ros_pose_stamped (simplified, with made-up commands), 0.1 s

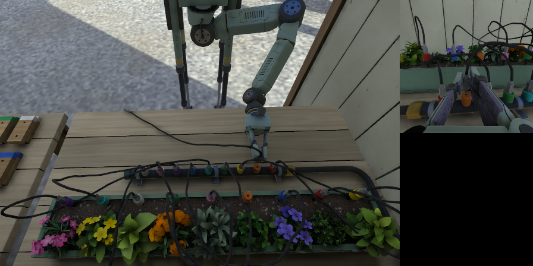R 812 172 115, 100 -8 -1, -8 -100 -1, 14. Base. Camera 1123 -18 716, -56 -1 -83, 1 100 -2
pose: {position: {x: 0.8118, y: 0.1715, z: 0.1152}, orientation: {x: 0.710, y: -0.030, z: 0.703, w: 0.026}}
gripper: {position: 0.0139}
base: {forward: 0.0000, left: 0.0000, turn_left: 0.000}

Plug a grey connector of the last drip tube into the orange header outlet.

pose: {position: {x: 0.8200, y: 0.1707, z: 0.1122}, orientation: {x: 0.709, y: -0.023, z: 0.705, w: 0.022}}
gripper: {position: 0.0005}
base: {forward: 0.0000, left: 0.0002, turn_left: 0.000}
